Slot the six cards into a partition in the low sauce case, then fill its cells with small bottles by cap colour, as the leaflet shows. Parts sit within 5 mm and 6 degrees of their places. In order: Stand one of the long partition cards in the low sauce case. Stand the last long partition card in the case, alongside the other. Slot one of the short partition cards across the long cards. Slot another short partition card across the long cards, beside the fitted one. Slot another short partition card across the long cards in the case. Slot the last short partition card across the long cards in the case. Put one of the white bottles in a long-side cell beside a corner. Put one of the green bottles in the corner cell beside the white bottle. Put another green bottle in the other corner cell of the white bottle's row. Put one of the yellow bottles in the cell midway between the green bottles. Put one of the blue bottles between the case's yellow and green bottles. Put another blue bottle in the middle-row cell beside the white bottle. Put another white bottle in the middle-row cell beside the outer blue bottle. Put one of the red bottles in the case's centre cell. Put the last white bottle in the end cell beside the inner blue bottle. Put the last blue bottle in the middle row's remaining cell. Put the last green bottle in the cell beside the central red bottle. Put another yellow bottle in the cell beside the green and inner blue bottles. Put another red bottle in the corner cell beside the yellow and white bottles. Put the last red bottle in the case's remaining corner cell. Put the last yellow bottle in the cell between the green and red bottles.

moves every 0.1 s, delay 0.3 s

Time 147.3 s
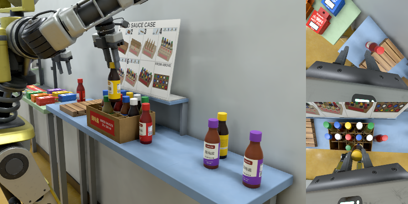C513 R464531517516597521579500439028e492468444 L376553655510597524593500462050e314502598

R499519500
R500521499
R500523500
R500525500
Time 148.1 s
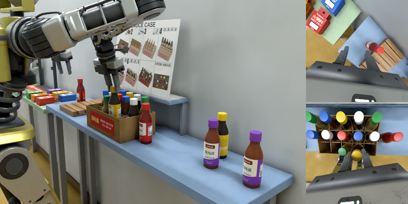C513 R464554517516596521579500439028e496478451 L376553655510597524593500462050e314502598

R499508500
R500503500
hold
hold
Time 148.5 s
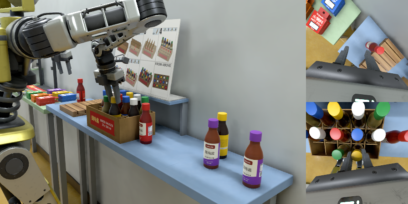C513 R464563517516596521579500439028e497482454 L376553655510597524593500462050e314502598

R500501500500500500514 L510496497
R500499500 L521494493
R501488500 L535497488
R502476499500501500500 L542502486
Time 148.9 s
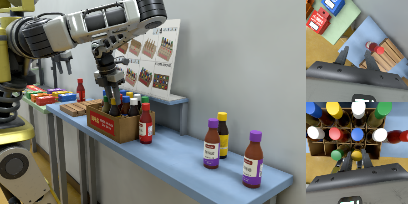C513 R464564517516597521579500439029e497483454 L377553655510597524593500463050e314502598

R507473495500504500500 L537504488
R515476490500506500508 L526504491500501500500
R529486482500508500500 L514502495
R540496475500510500500
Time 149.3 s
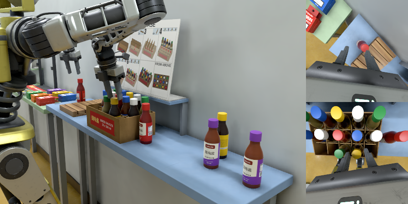C513 R465557517516597521578500438042e497480452 L392553650510597524593500462050e321497603

R545501471500511500500e494512451
R544503473499510500500e492510458
R534503479499508500500
R524502485500506499500
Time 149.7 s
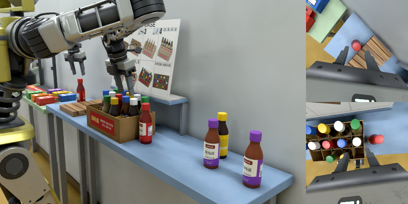C513 R478552508518597519570500428050e495480436 L397553648510597524592500462050e326495605

R512501492500503499500 L500500500
R504500498
hold
R500500500
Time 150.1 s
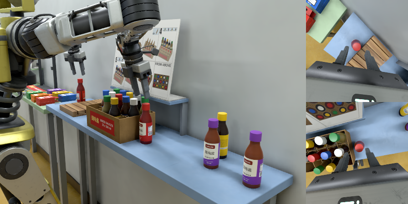C513 R491554499520597516561500421050e492485421 L397553648510597524592500462050e326495605

R500502500
R502508500
R505516501
R505519501
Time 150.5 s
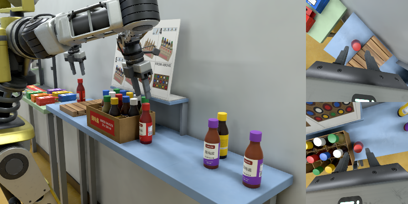C513 R492554499521597516561500421050e492485421 L397553648510597524592500462050e326495605

R504519502
R504517503
R503514502
R501508501
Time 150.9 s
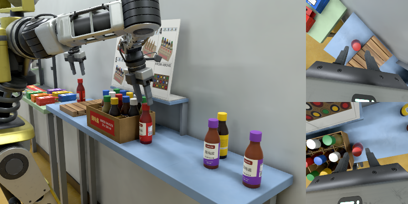C513 R494560499521597516561500421050e493487422 L397553648510597524592500462050e326495605

hold
hold
R500500500500500500460
R500500500500500500460
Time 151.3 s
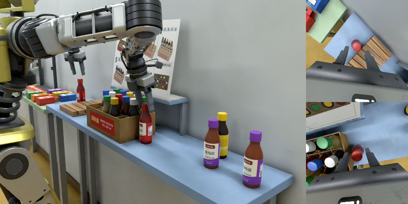C513 R495565500521596516561500421050e494489424 L397553648510597524592500462050e326495605

R500500500500500500460
R500500500500500500490
R500498500500501500490
R500488500500502500490
R500474500500504500500
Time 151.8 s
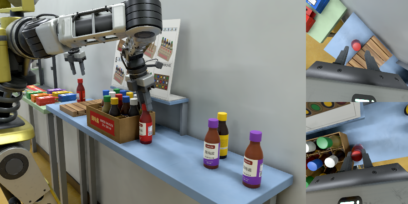C513 R495565500521596516561500421028e494489424 L397553648510597524592500462050e326495605

R500460500500507500500e495483497
R499451500500511500500e494478498
R497446501500513499500e494478501
R494447502500513499500e494477504
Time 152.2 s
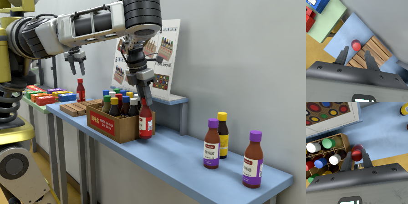C513 R495558500521597515558500418028e493488423 L397553648510597524592500462050e326495605

R490448503501513499500
R486451504501513499500
R479460505500512500500
R473471508500511500500
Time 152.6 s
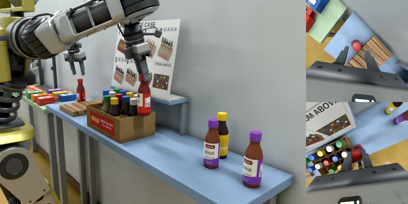C513 R493535500524597510541500409028e491478423 L397553648510597524592500462050e326495605

R466485510500511499500e494475523
R464496510500510500500e493476526
R473504507500508500500
R485509504500505500500
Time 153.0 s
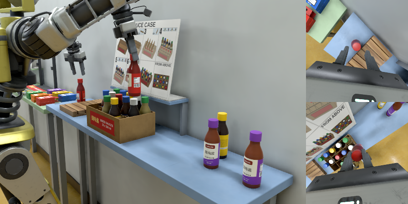C513 R483520503526596506524500403028e488468429 L397553648510597524592500462050e326495605

R494508501
hold
hold
hold
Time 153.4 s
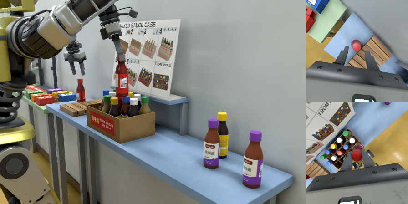C513 R473522506526596503514499401028e487461438 L397553648510597524592500462050e326495605

R499510501
R499522501
R499531500
R499534500e507510509
R499531500e505508509
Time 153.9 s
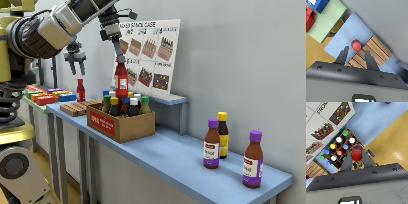C513 R472524506526596503514500401028e487462439 L397553648510597524592500462050e326495605

R499524500500500500500
R500520500
R500519499
R500521500
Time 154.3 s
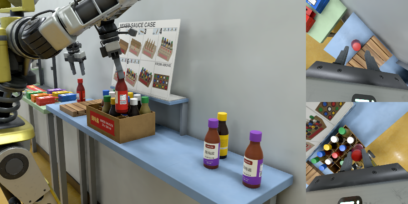C513 R472539506526596503514500401028e490466443 L397553648510597524592500462050e326495605

R500523500 L500502500
R499525500 L500509502
R499525500e504510512 L501516504
R500523500e503509511 L502519505
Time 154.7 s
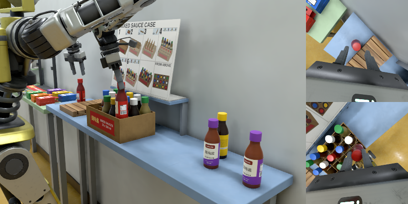C513 R472548506527596503514500401028e492470446 L397553648510597524592500462050e326496605

R500520500e503509509 L501519505
R500514499 L501517504
R500508500 L501514503
R500504500 L501508502
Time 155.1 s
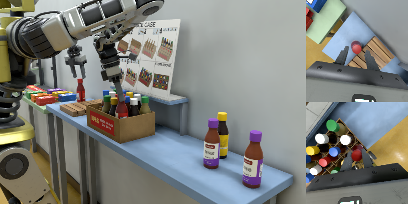C513 R472559506527596503514500401028e495475451 L397559649510597524592500462050e328496606

hold
hold
hold
R500500500500500500514 L500500500500500500460
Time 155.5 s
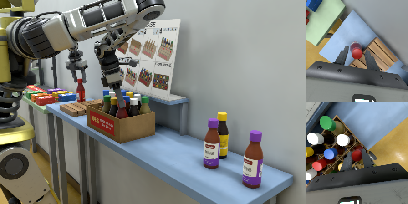C513 R472564506526596503514500401028e496477453 L398565651510597524592500462050e329497606

L500500500500500500460
L500500500500500500471
hold
R499494500 L500493500
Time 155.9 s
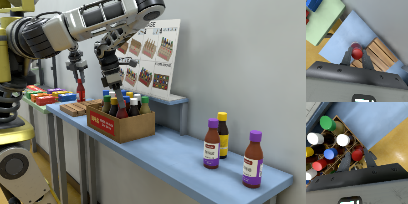C513 R472564506526596503514500401042e496477453 L398565651510597524592500462028e329497606

R499484500 L500482499
R504478497 L504470493500500500500
R512479493 L508464482
R525484489500500500508 L513465471
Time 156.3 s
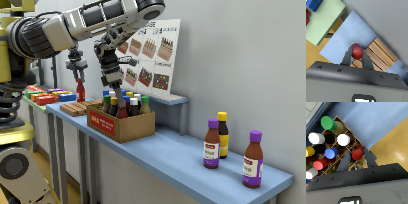C513 R472562506526596503514500401042e495477453 L398564651510597524592500462028e329497606

R538488483 L516472462
R545492479 L518479457
R547496478e496522454 L519484454
R548498478 L519486454
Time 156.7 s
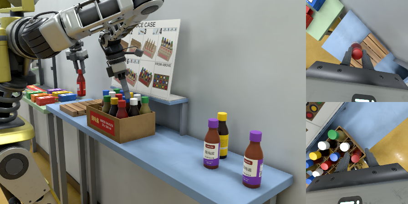C513 R480554503526596503514500401050e494474442 L402550641509597524592500462028e328494606

R548500477e493524465 L520486454e516485504
R548501477 L520486453e520483504
R548501477500501500500 L519487453e523482503
R548501478 L519487454
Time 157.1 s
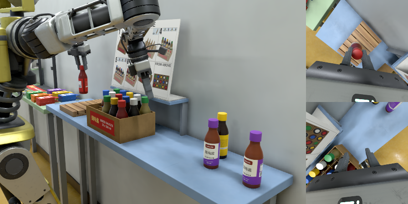C513 R500552493526596504514500401050e492482422 L410543622510597524592500462028e331491606

R548501479 L519486454
R548502478 L520486453
R548502478 L520487454
R547501478 L519487454e539476493
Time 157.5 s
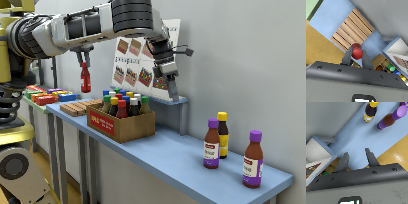C513 R521553483525597503513500401050e488489412 L418537601510597524592500462028e342484608

R546501479 L519486454e540474489
R540501482 L519486453e541476486
R530501486 L520487453e542478483
R518500492 L519486454
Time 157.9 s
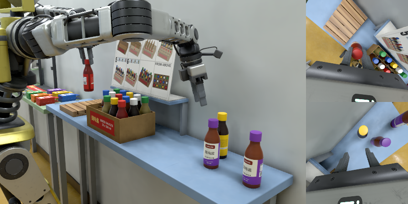C513 R542553473525597503513500401050e488492411 L426531581509597524592501462028e358474606

R507500497 L519486455
L516489462
L512492472
L507494483
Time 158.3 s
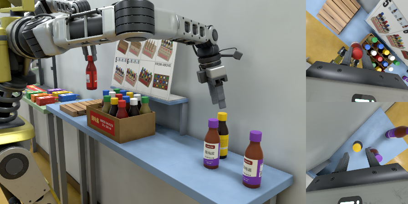C513 R553554467526597503513500401050e490491413 L434526560509597524592501462028e376464599

hold
hold
hold
hold
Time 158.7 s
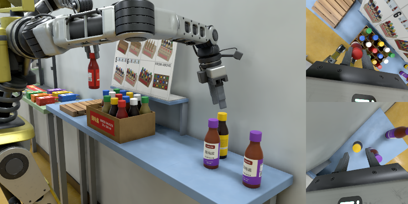C513 R553554467526597503513500401050e490492413 L438523549509597524592500462028e387460591

L501510500
L501522499e507505500
L501532499e510508500
L501534500
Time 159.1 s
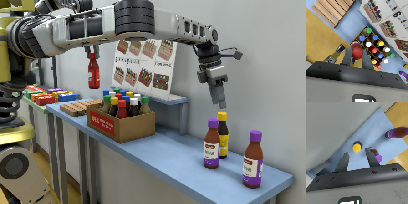C513 R553554467526596503513500401050e490492413 L439523549510597524592500462028e387460591

L500530500
L500523500
R500499500 L499520499
L499520499
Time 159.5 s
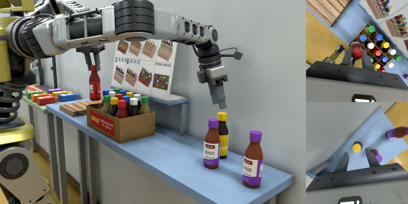C513 R553554467526596503513500401050e490492413 L439537549510597524592500462028e391464591

L500521500
R500502500 L500523500
R503509501 L500525500
R505516501 L499526500
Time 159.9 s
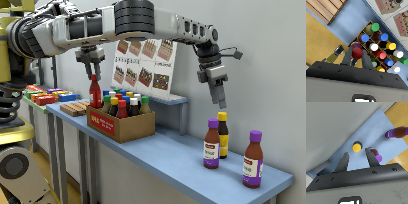C513 R553553467526596503513500401050e490491413 L439547549510597524592500462028e395469592

R505519501 L500524500e509510498
R505519500 L500520500
R505517500 L500513499
R504514500 L499508499
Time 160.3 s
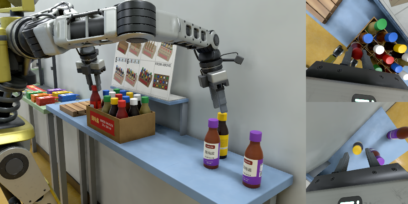C513 R555558468526597503513500401050e490492415 L439558549510597524592500462028e399475592

R502508501 L500504500
hold
L500499500
hold
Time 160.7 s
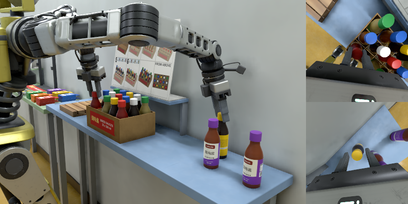C513 R556565468526597503513500401050e492494417 L439564549510597524592500462028e401478592

R500499500500500500460 L500500500500500500514
R500499499500500500460
R500500500500500500460
R500500500500500500490
R500498500500500500490 L500498500
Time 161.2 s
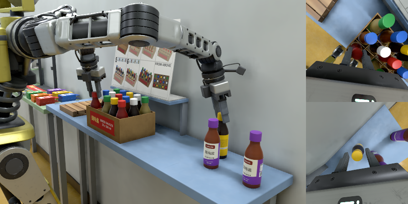C513 R556565468526597503513500401045e492494417 L439564549510597524592500462042e401478592

R500487500500500500490 L500488500
R499472501500501500500 L499478502500501500500
R495458503500502500500 L495474509500504500500
R491449506500502500500 L490476519500508500508
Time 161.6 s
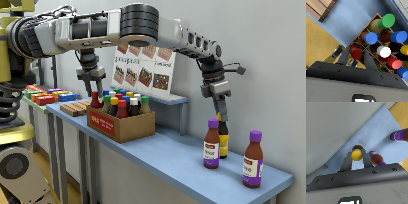C513 R556565468526597503513500401029e492494417 L439564549510597524592500462042e401478592

R485448510500502500500 L484481532500511500500
R478451514501503500500 L479487542500513500500e443498525
R470458519500503499500 L477493547500513500500e437504523
R464465522500503499500 L476496548500513500500
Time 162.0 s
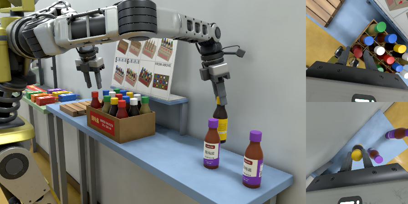C513 R554549469525597503511500401029e491490416 L437554553511597523590500456047e393473595

R460473525500503500500 L476497548501513500500
R457480527500503501500 L476497548501513500500
R455486529500502500500 L476497547501513501500
R454491530500502500500e502486513 L477497545501513501500
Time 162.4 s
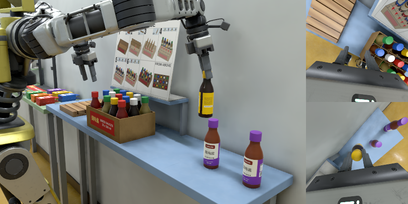C513 R542531477526596502507500400029e489485415 L428550573516597520580499439050e366475606

R453494529500503500500e502484517 L482498535500510500500
R453495529500503500500e503484521 L488499524500507500500
R454495529501503500500e503484524 L494500513
R454495529501503501500e502483528
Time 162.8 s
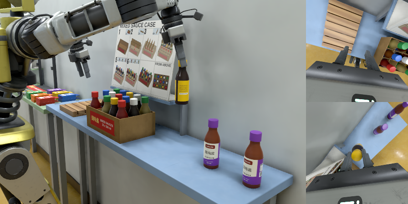C513 R523524489526596501503500400029e490480420 L418548594519597517566500425050e340485608

R454496529500502501500e500481532
R454495529500502500500
R453495530500503500500
R453496529500503500500
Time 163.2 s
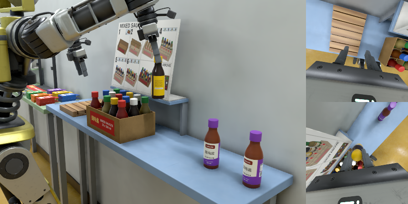C513 R503522502526596500498500400029e491473430 L415548600520597516561500421050e333488607

R454496529500502500500e490481542
R454496529500502500500e486481543
R453496529500503500500e483484544
R454497529501503500500e480487544
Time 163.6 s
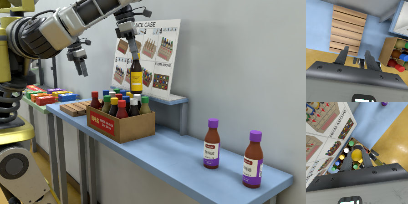C513 R483521515527596498494500400029e490465447 L415548600520597516561500421050e333488607

R455499529501503500500e478489543
R457502527e476492541
R467506521500502501500
R479508513
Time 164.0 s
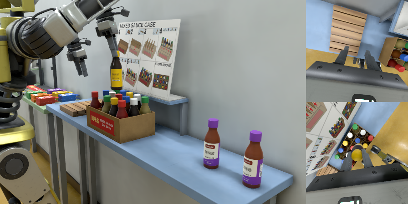C513 R463519528527596497490500401029e483458467 L415548600520597516562500421050e333488607

R491505506
hold
R500499500
hold
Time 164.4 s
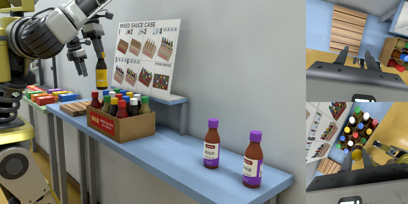C513 R448522537526597496487500401029e475456481 L414548600520597516562500421050e333488607

R500501500
R500510500
R499522499
R499531499
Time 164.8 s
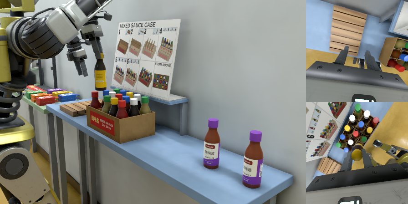C513 R447522538526597497487500401029e475456482 L415548600520597516562500421050e333488607

R500535500
R500531500
R500524500e500507508
R499520500
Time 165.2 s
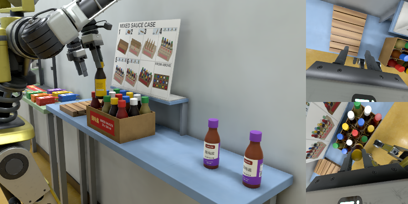C513 R447533538526597497487500401029e476460484 L415548600520597516562500421050e333488607

R499519500
R500521500
R500523499
R500525499
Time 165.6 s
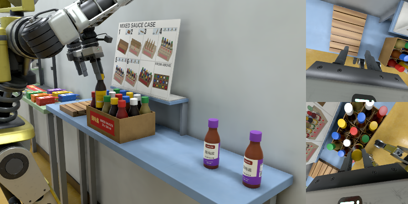C513 R447544538526597497487500401029e477464488 L415548600520597516562500421050e333488607

R500526500
R500523500
R500519500
R499514500
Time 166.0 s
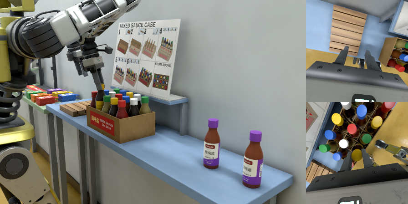C513 R447555538526597497487500401029e477469492 L415548600520597516562500421050e333488607

R499509500
R500504500
hold
hold
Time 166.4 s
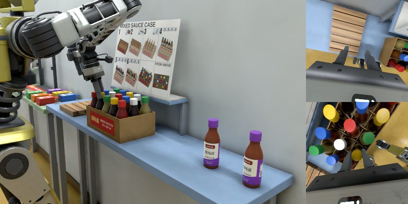C513 R447563538526597497487500401029e477474495 L415548600520597516562500421050e333488607

R500500500500500500513
hold
hold
hold
R500495500
